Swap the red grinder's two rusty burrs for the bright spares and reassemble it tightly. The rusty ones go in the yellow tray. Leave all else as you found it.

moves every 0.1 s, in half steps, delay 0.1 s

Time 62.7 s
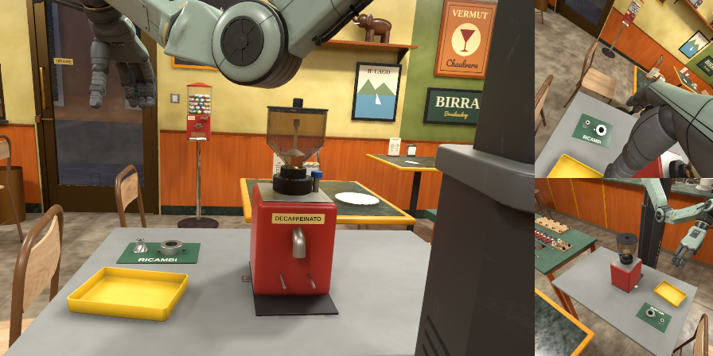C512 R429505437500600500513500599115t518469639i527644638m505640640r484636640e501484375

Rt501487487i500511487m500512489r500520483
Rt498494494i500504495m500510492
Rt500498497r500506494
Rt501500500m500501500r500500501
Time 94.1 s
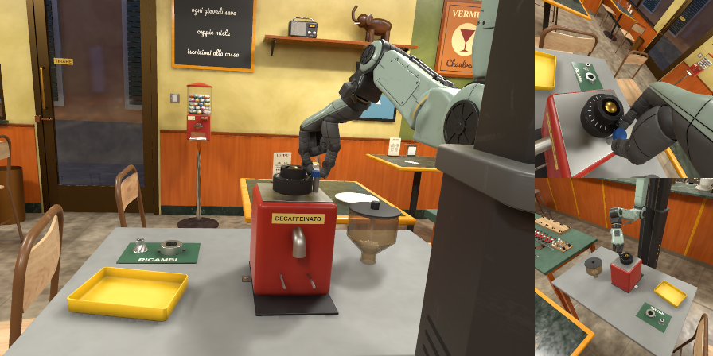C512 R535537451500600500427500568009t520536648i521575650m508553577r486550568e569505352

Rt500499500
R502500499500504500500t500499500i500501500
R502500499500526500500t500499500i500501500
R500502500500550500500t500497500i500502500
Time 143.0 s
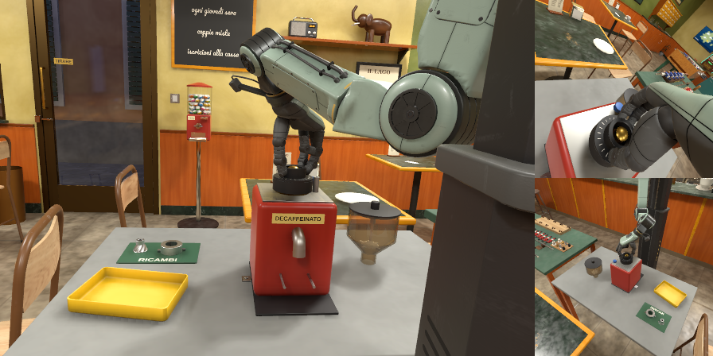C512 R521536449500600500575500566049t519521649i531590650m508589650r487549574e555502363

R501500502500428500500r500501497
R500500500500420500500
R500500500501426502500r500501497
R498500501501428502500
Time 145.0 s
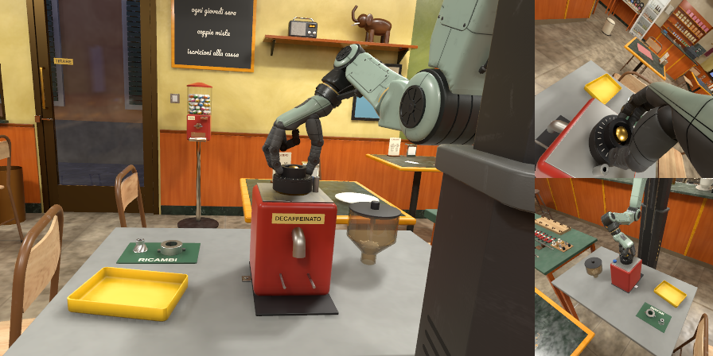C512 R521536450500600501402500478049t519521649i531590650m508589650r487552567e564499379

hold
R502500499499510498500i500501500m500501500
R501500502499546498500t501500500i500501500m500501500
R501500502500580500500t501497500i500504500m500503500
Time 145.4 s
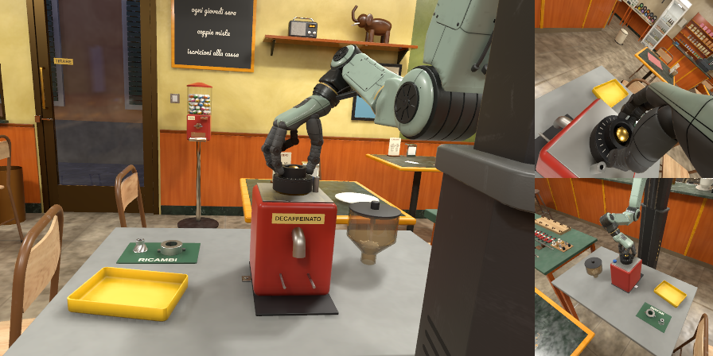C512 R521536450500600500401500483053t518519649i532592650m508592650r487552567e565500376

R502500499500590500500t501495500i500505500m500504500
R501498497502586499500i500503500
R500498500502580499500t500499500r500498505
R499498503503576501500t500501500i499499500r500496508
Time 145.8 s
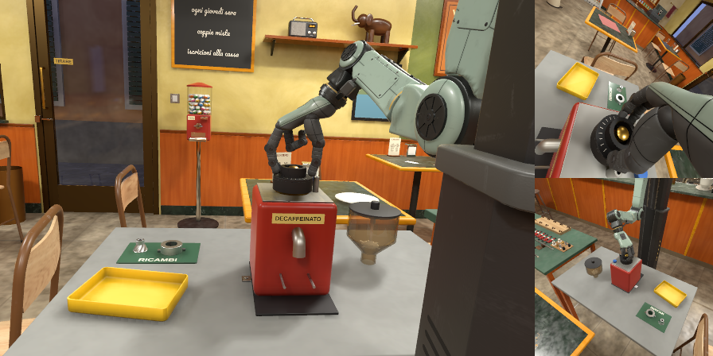C512 R521536449500600499411501545062t519515649i532596650m508596650r487552567e567504359

R499498503503572501500t500502500r500497509
R500498500504568499500r500499507
R500498500504564499500r500500505
R500498500502562499500
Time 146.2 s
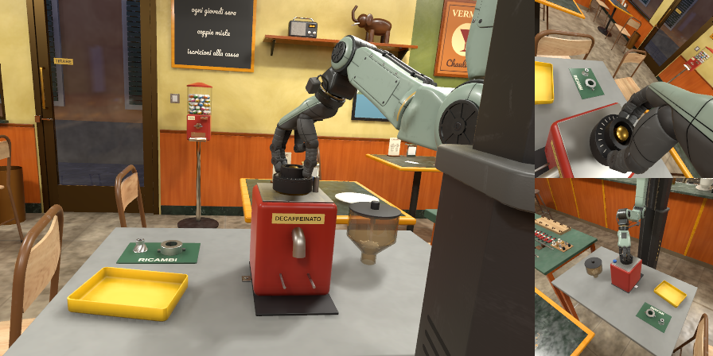C512 R521536449500600499446501584060t519517649i531595650m508596650r487549577e569505349

R499498503502562499500
R499500503502562499500r500500501
R500500500502562499500
R500498500500562500500
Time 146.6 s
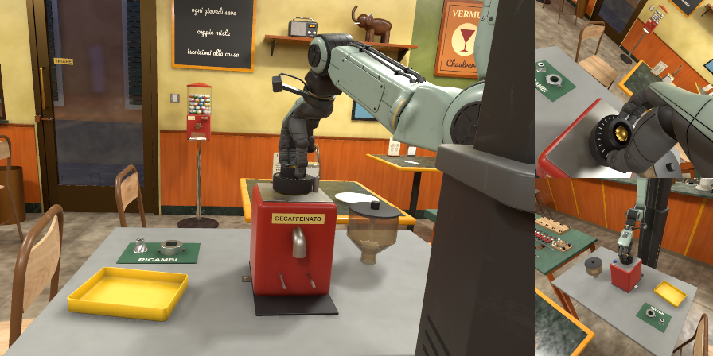C512 R521536450500600500491500600060t519517649i531595650m508596650r487548579e568505348

R498498501500566500500
R498500501500570500500
R498500501500574500500t500503500i500496500m500496500
R498500501499580498500t500507500i500493500m500492500
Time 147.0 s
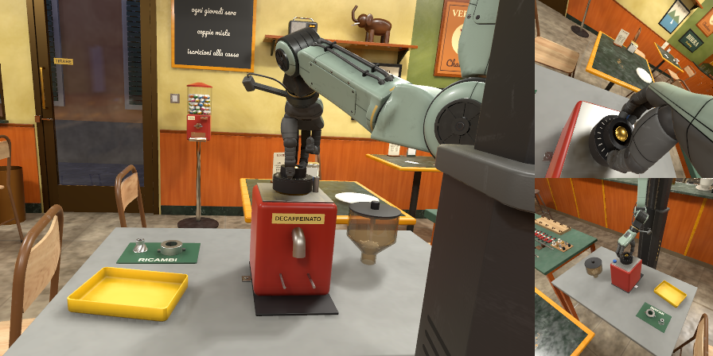C512 R521536449499600500535500594060t519517649i531595650m508596650r487548580e564505353

R498500501497574499500t500510500i500490500m500490500
R498498501497542499500t500501500i500497500
Rt502509499i499496499m500497498r500500498
R500500500t504518497i499492498m500493497r500500496
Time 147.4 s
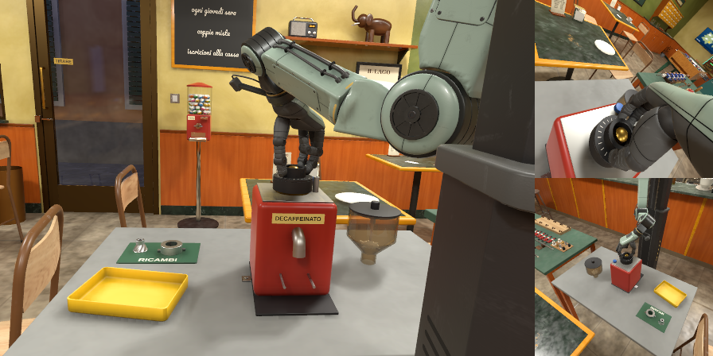C512 R521536450500600500575500566052t518519649i531590651m508590651r487548580e555502363

Rt504525495i499489497m500491496
R500498500500488500500t503523496i499489498r500500496
R501500502500456500500t503524495i499486498m500489497r500500497
R501498502501428502500r500500497
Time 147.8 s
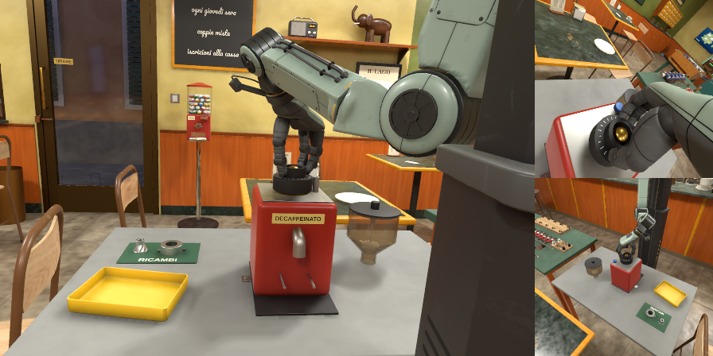C512 R521536449500600500572500569050t519521648i531590650m508590650r487549576e555502362

R500498500501422502500r500501497
R500500500500426500500r500501497
R498500501500428500500
R498500501501432502500r500501497
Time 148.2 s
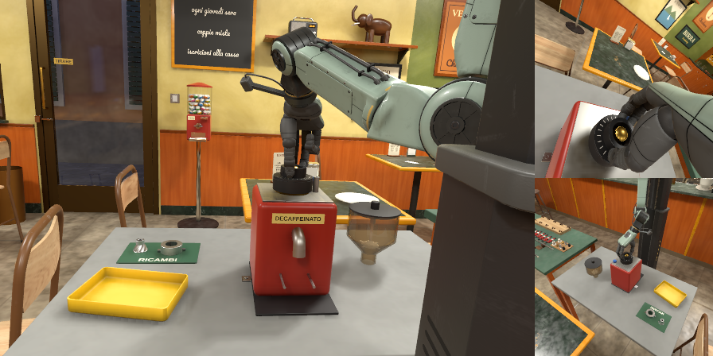C512 R521536450501600499519501598049t520521649i531590650m508589650r487550571e566505351

R500500500501438502500
R499500498501438502500
R499500498500438500500r500501498
R499500498500438500500
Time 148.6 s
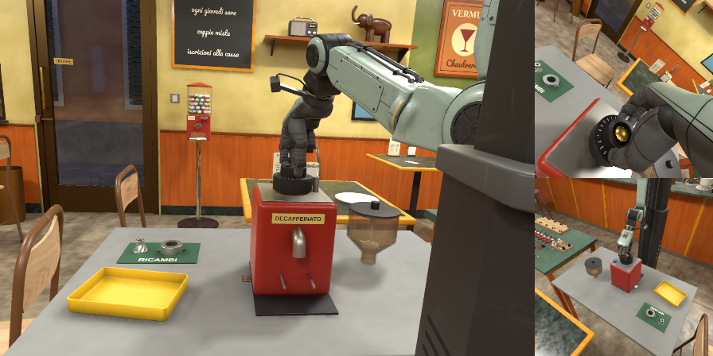C512 R521536450500600500476500597049t519521648i531590650m508589650r487550569e569505348

R499500498500438500500
R499500498500438500500
R499500498500436500500
R499500498500434500500
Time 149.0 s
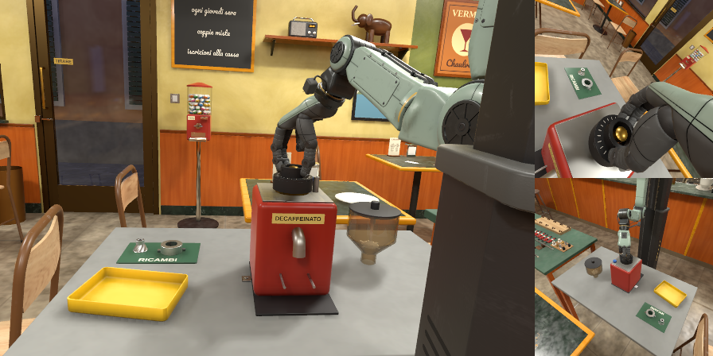C512 R521536450500600500430500571049t520521648i531590650m508589650r487551567e568505354

R499500498498428501500
R499500498497422499500
R501500497499416498500
R501500497500410500500
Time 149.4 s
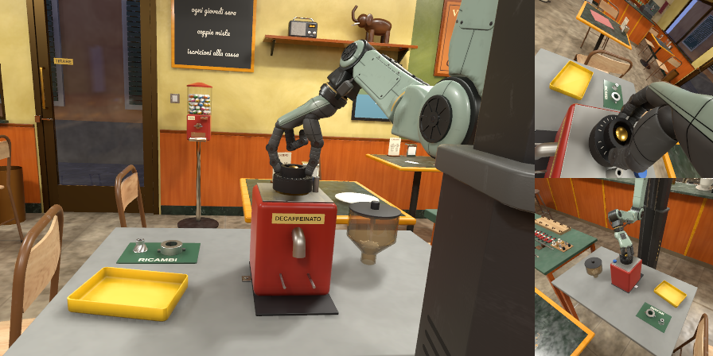C512 R521536450500600500403500522049t519521648i531590650m508589650r487551567e566502369

R502500499498420501500t502516498i499491499m500493499
R502500499497456499500t501504500i500498500m500498500
R501500497499488498500t500499500i500501500m500501500
R501500497
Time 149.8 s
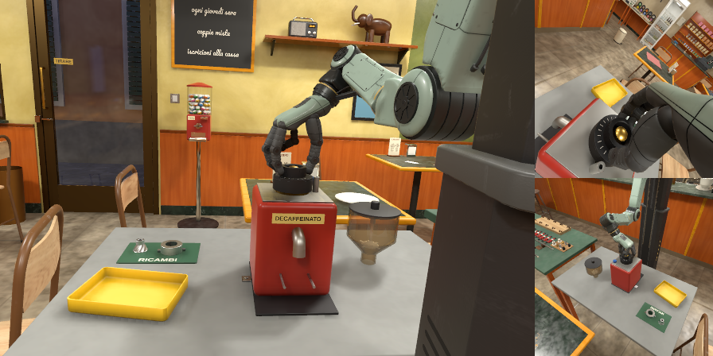C512 R521536450500600500403500477050t519521649i532591650m508590650r487551567e564499380

R501500497500514500500t500499500i500501500m500501500
R500500500500550500500i500501500
R500500500500580500500t501497500i500504500m500503500
R502498499502588499500t501496500m500504500
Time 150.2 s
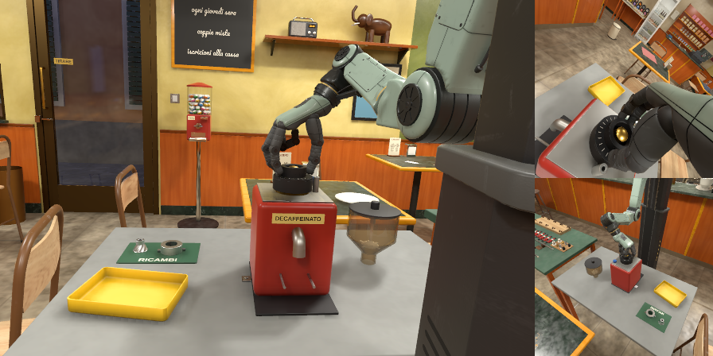C512 R521536450500600499400500500055t519518649i532592650m508592650r487551567e566502371

R502498499502586499500t500498500r500500501
R500498500502580499500r500498506
R498498501502574499500t500501500i499500500
R499500503503572501500r500499506
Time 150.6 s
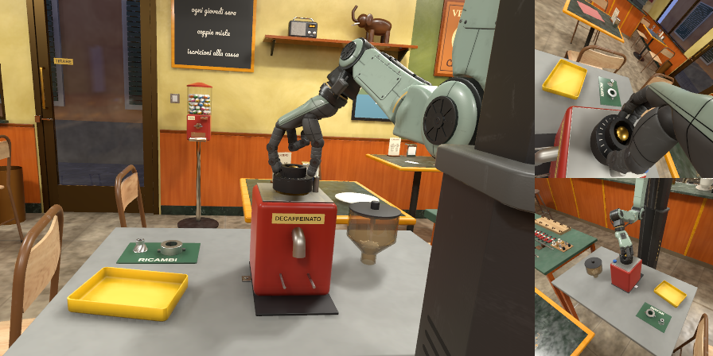C512 R521536449501600499419501558061t519516649i532596650m508596650r487550571e567504355

R499500503503568501500r500499507
R500498500502564499500m500499500r500499506
R500498500502562499500
R500498500502562499500
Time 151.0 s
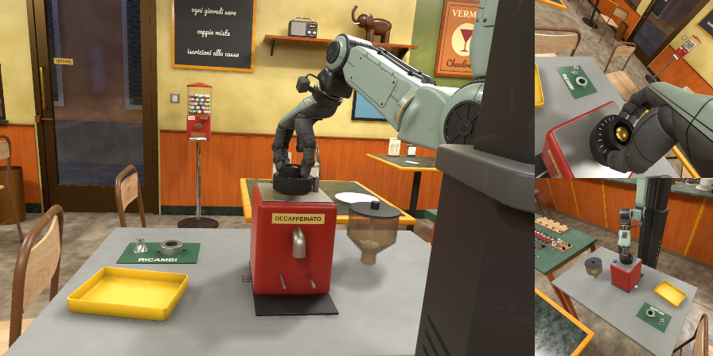C512 R521536449500600499452501588060t519516649i531596650m508596650r487548578e568505349

R498500501502562499500r500500501
R498500501502562499500
R500498500500562500500
R500498500500566500500
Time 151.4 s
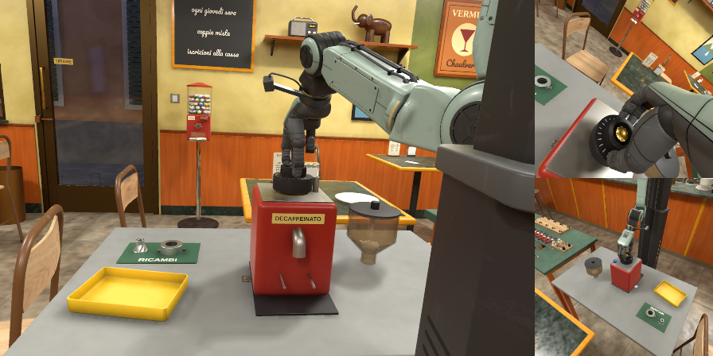C512 R521536449500600500504500600060t519516649i531596650m508595650r487548580e567505350

R499500503499570498500i500499500m500499500
R498500501499574498500t500504500i500496500m500496500
R498500501499580498500t500508500i500492500m500492500
R498500501499570498500t500510500i500490500m500490500
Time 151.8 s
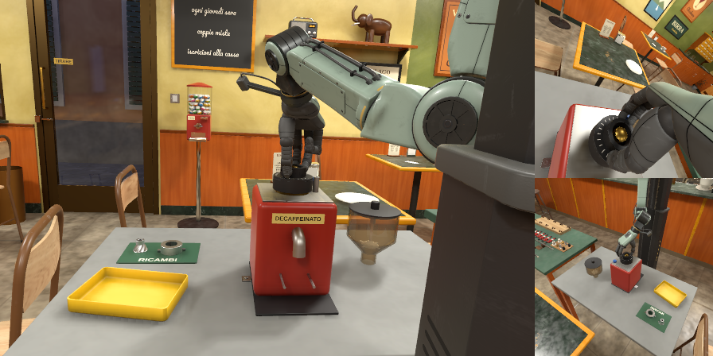C512 R521536450500600500549500587058t519517649i531594650m508594650r487548580e561504356

R498498501498538501500t501500500i500494500m500498500
R500500500498512501500t502507499i500497499m500496498r500500499
R500500500t504516498i499493498m500492497r500500497
Rt504526495i499489497m500489496r500500496
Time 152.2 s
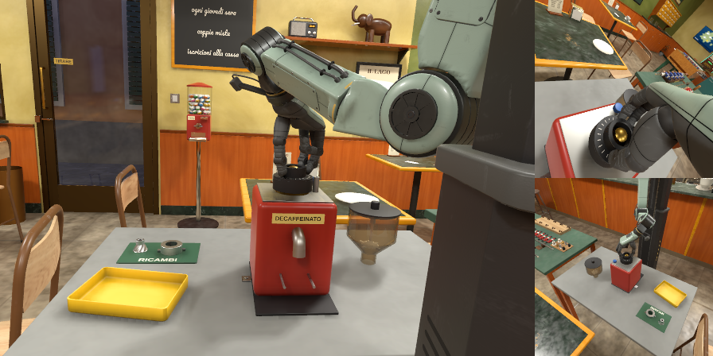C512 R521536450500600501575500566052t518519649i531590650m508590650r487548579e555502363

hold
Ri498487498m500488497r500500496
R499498503i498487498
R497498503r500500497
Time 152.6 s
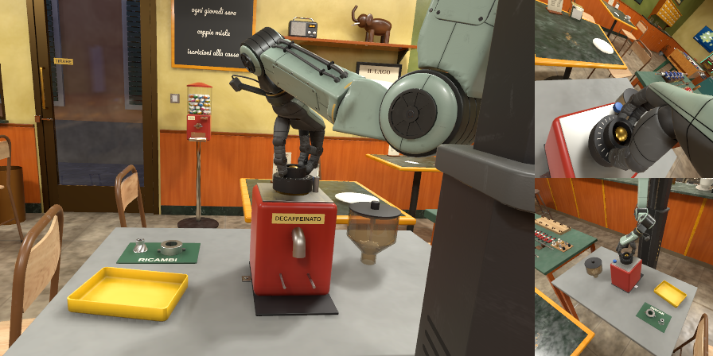C512 R521536449500600500575500566050t518521648i531590650m508589650r487548574e555502363

Rr500501497
hold
Rr500501497
R499498503500498500500
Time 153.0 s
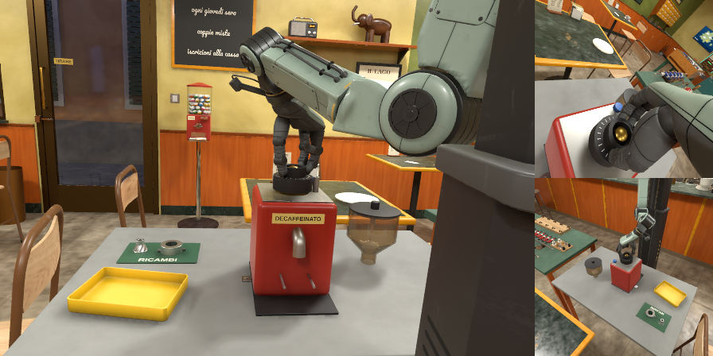C512 R521536449500600500575500566050t518520648i531590650m508589650r487549571e555502363

R499498503500470500500r500501497
R499498503500434500500
R499498503501420502500
R498498501501422502500r500502499
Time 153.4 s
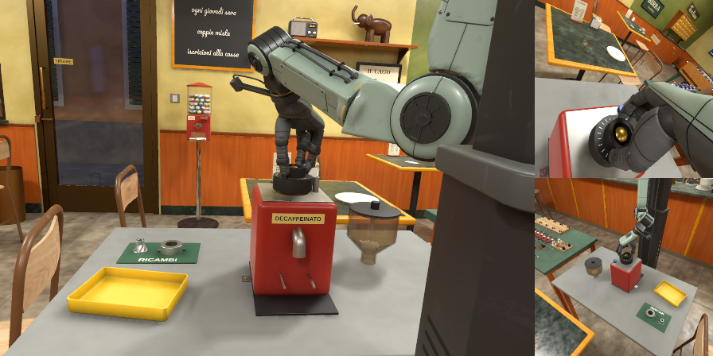C512 R521536450501600499550500586050t518520649i531589650m508589650r487550568e562504356

R498498501501428502500
R496498501501432502500
R498498501501436502500
R497498499500438500500
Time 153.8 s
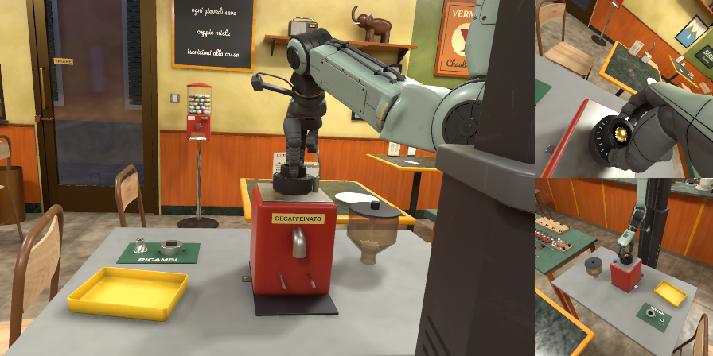C512 R521536450500600500498500600050t518520649i531589650m508589650r487552567e568505349

R497500499500438500500
R497500499501438502500
R497498499501438502500
R497500499500438500500
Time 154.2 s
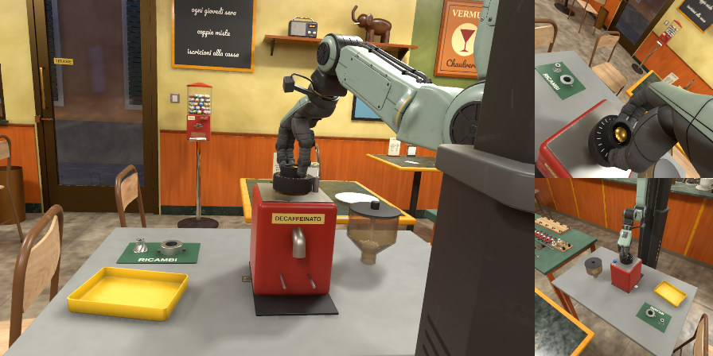C512 R521536450500600500453500588050t519520649i531589650m508589650r487552567e568505349

R497500499500434500500
R499500498498432501500
R499500498498428501500
R499500498499422498500
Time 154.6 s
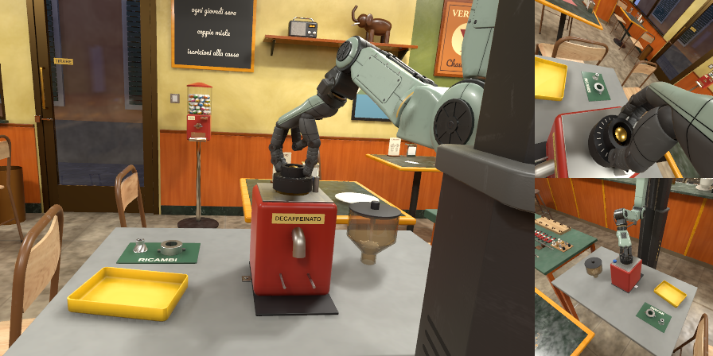C512 R521536450500600500416500554050t519520649i531589650m508589650r487552567e567504359

R499500498499418498500
R499500498498412501500
R501500497498412501500t502520496i499490498m500491497
R501498497500444500500t501508499i500496499m500496499
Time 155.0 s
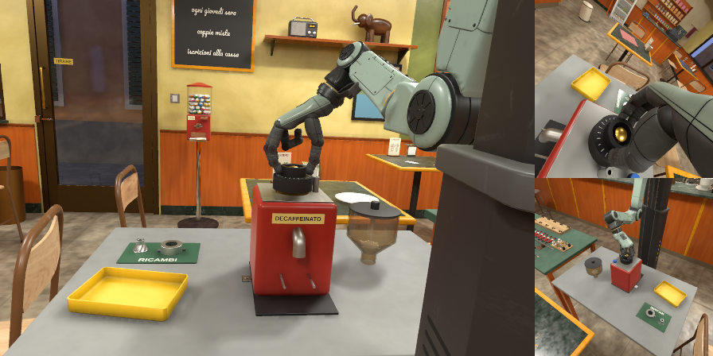C512 R521536450500600500400500493050t519520649i531590650m508589650r487552567e565500377

R501498497499480498500t500499500i500501500m500500501
R501498497499498498500m500501500
R502498499500506500500t500499500
R502500499500538500500i500501500m500501499
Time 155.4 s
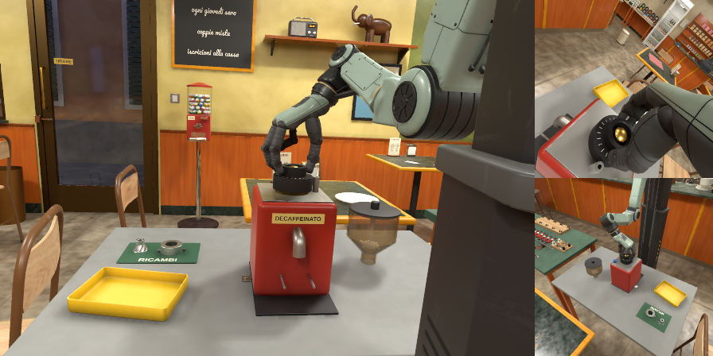C512 R521536450500600500403500476054t518518649i531591650m508591651r487552567e564499380

R500500500500576500500t501498500i500502500m500502500
R502498499500590500500t501496500i500504500m500504500
R502498499500586500500i500504500
R500500500502582499500t500499500r500499502
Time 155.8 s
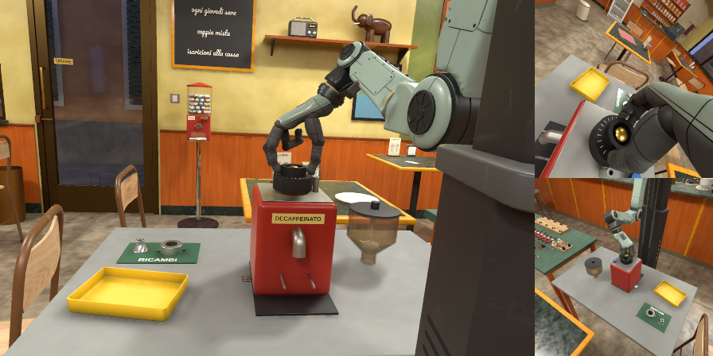C512 R521535450500600499404500529059t519516649i531594650m508594650r487552567e567503364

R498500501502576499500t500501500i500501500m500501500r500498506
R498498501503570501500t500502500
R500498500503568501500i500499500r500499506
R500500500502566499500r500499506
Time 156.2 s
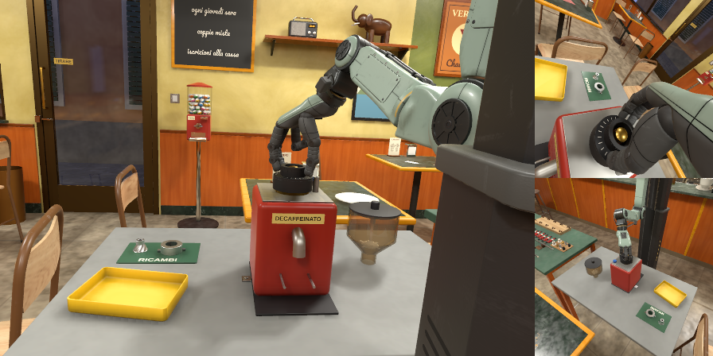C512 R521536450500600499434501575060t519516649i531596650m508595650r487550573e568505351

R500500500502562499500r500499506
R501498502502560499500r500499504
R499498503502562499500r500499502
R498500501501562497500
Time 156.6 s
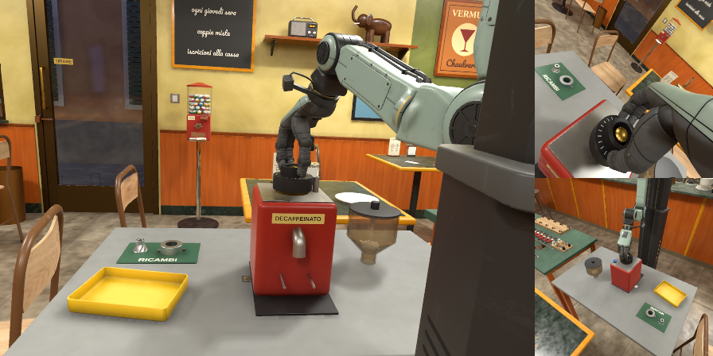C512 R521535450499600500476500597059t519516649i531595650m508595650r487549579e568505348

R500500500499562498500
R500500500500566500500
R498500501500568500500
R498500501499572498500t500503500i500497500m500497500
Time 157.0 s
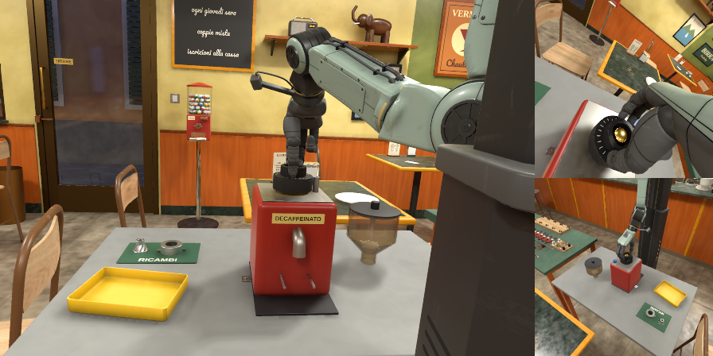C512 R521536450499600500526500597059t519516649i531595650m508595650r487548579e564505353

R498500501499578498500t500506500i500493500m500493500
R498500501499578498500t500510500i500490500m500490500
R500500500497550499500t500499500i500493500m500493500
Rt502507499i499497499m500497498r500500499
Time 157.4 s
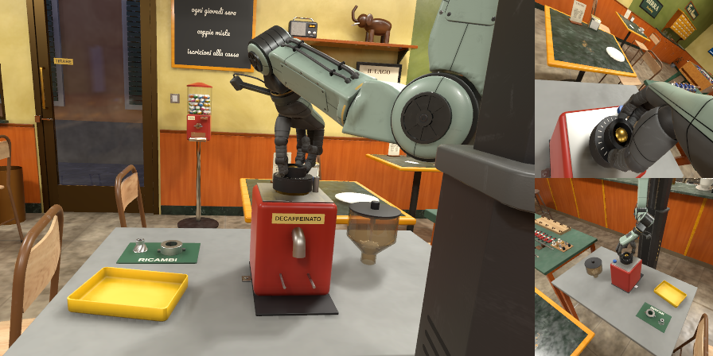C512 R521535450500600501573499569051t518519649i531590651m508590651r487548579e555502363

R500500500498502501500t503517497i499494498m500494497r500500497
Rt503525496i499492498m500491497r500500496
Ri499491498m500491497
R500498500500494500500t502524496i499488498m500488497r500500497
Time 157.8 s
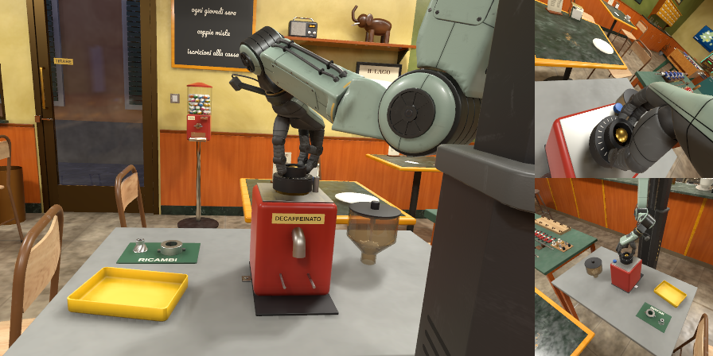C512 R521536450500600500575500566050t519521648i531589650m508590650r487548576e554502363

R501498502500462500500r500500497
R501500502500430500500r500500497
R500498500500420500500r500501497
R500500500501424502500i498489498r500501497
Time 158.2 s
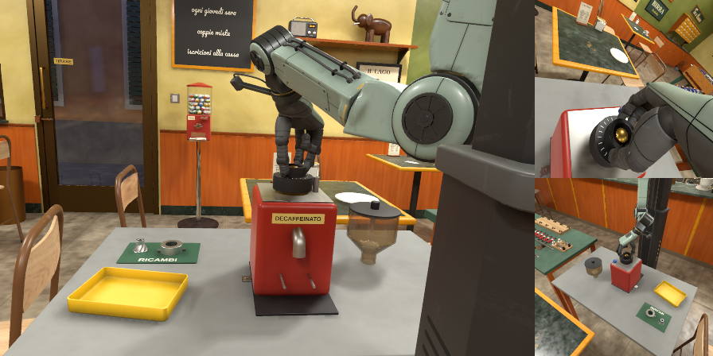C512 R521536450500600499554500584049t519521649i531589650m508589650r487548573e559504358

R500500500501428502500
R500500500503434501500r500501497
R500500500503436501500
R500500500500438500500
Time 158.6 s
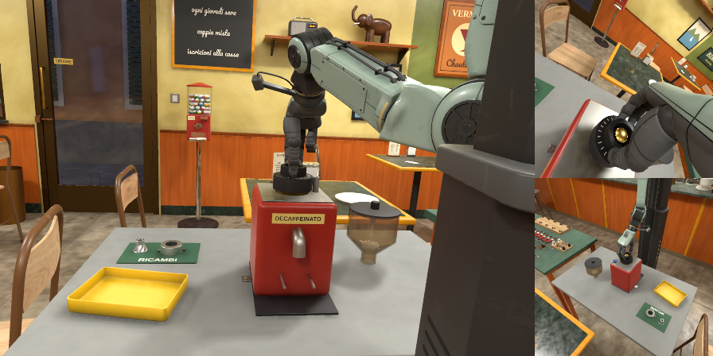C512 R521536450500600500496500600049t520521649i531589650m508589650r487550569e568505349

R500500500500438500500r499502499
R500500500501438502500
R500500500501438502500
R500500500500436500500
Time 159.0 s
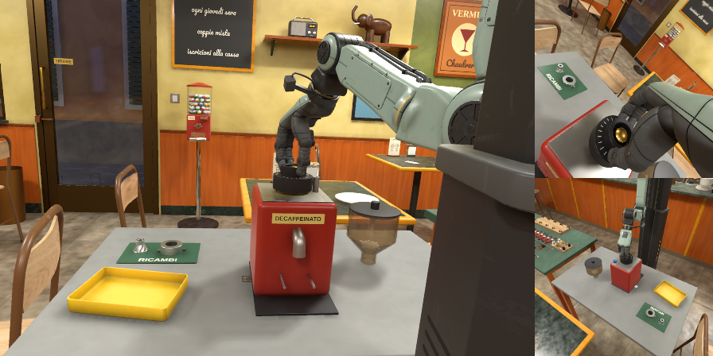C512 R521535450500600500456500590049t520521649i531589650m508589650r486552568e569505349

R500500500500434500500
R500500500500432500500
R501500502500428500500
R501500502500422500500
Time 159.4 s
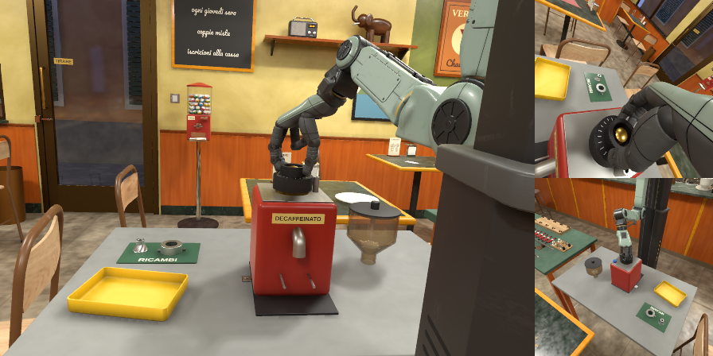C512 R521535450500600500415500552049t520521649i531589650m508589650r486552568e567504360

R501500502498416501500
R501500502498412501500
R501500502500418500500t500517497i499492499m500492498
R501500502499450498500t500505500i500498500m500498500
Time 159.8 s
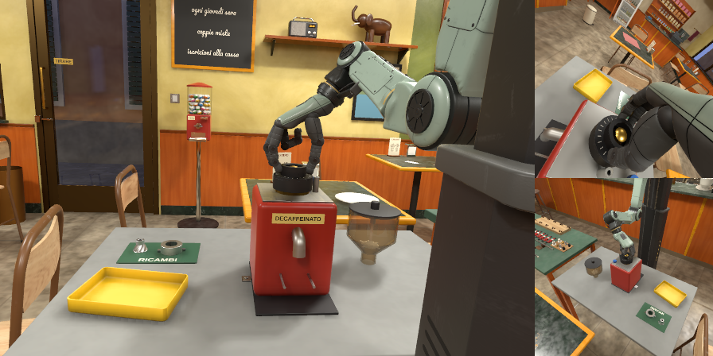C512 R521535450499600501400500491049t521521649i531589650m508589650r486552568e565500377

R500500500497484499500t499500500i499500500m500501500
R502500499t499499500i499500500
R502500499500510500500t499499500i500501500m500501500
R500500500500546500500m500501500
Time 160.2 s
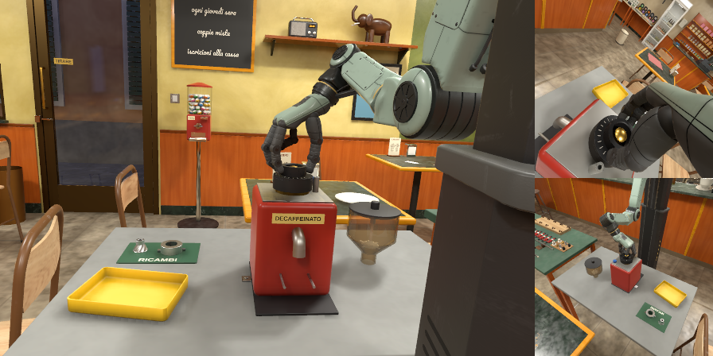C512 R521535450500600500403500476053t521519649i531591650m508591650r486552568e564499380

R500500500499578498500t499497500i500503500m500503500
R501500497500586500500t500496500i500504500m500504500
R501500496500586500500
R499500498500582500500t500499500r500498504
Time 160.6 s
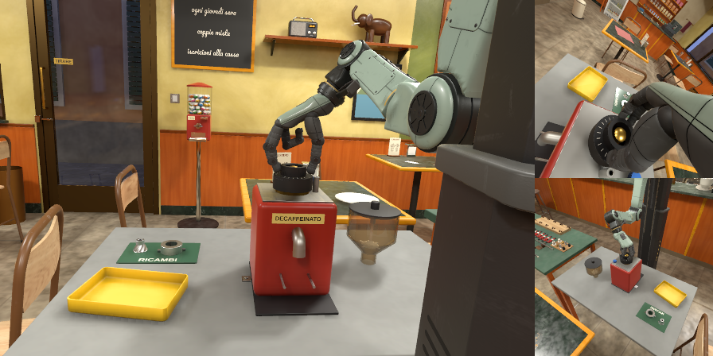C512 R521535450500600499405500531059t520516649i531594650m508594650r486552568e567503363

R500500500502574499500t500501500r501497507
R500502500502570499500r501497508
R500502500502566499500t499502500r500499507
R499500498502564499500r500500505
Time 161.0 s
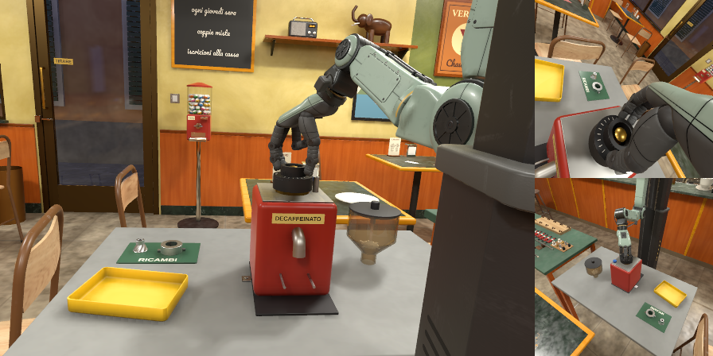C512 R521535450500600499436500577060t520516649i531596650m508595650r487549575e568505351

R499500498502562499500r500500503
R500500500500562500500
R500500500500562500500r500500501
R500500500499562498500
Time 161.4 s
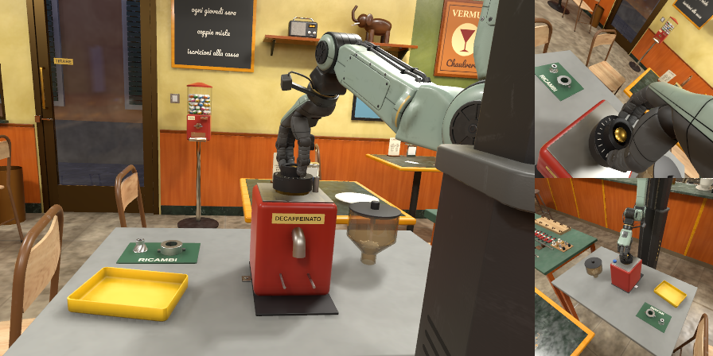C512 R521535450499600500479500598059t519517649i531596650m508595650r487549579e568505348

R498502501499562498500
R498500501500566500500
R500500500500570500500
R498500501499574498500t500504500i500496500m500496500
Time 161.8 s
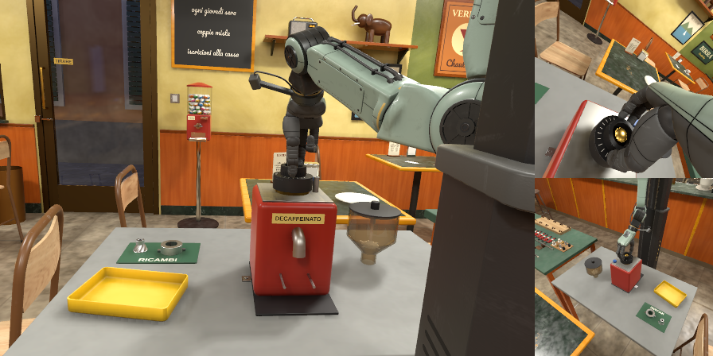C512 R521535450499600500528500596059t519517649i531596650m508595650r487549580e564504354

R498500501499580498500t500507500i500492500m500492500
R498500501499574498500t500510500i500490500m500489500
R500500500497542499500t501499500i500494500m500494500
R500500500497512499500t502506499i499497499m500497498
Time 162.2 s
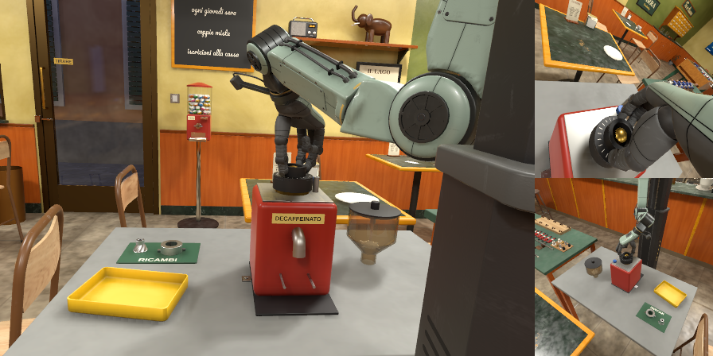C512 R521535450500600501574499568051t517519649i531590651m508590651r487549580e555502363

Rt503516497i499494498m500494497r500500497
Rt503526495i498490498m500490496
Ri499489498r500500496
Rt502525495i499487498m500488497r500500497
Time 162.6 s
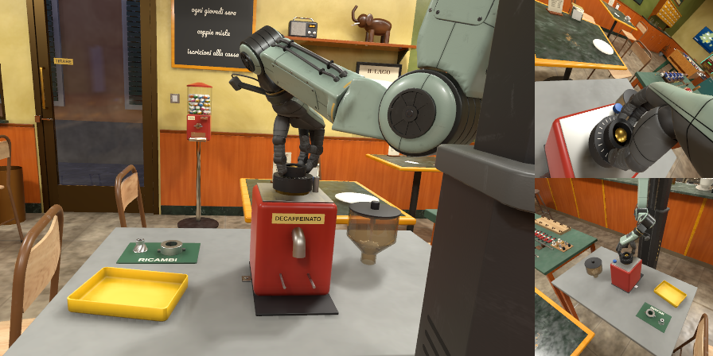C512 R521535450500600500575500567050t519521649i531590650m508589650r487549577e554502363

R500500500500474500500r500500497
R500500500501438502500r500500497
R500500500501422502500r500501497
R500500500500424500500
